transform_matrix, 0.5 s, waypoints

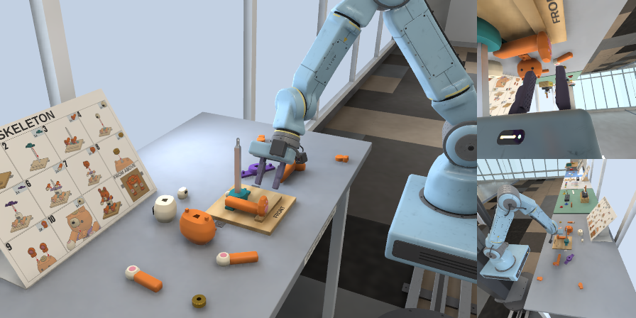R 441 282 98, 1 58 -81, -100 1 0, 33. Camera 103 1110 599, 41 -80 -44, -89 -46 0
matrix: -0.005 -1.000 0.006 0.441 -0.811 0.008 0.584 0.282 -0.585 -0.002 -0.811 0.098; gripper: 0.033

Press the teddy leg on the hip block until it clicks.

matrix: -0.441 -0.896 0.050 0.440 -0.804 0.420 0.422 0.302 -0.399 0.146 -0.905 0.122; gripper: 0.034
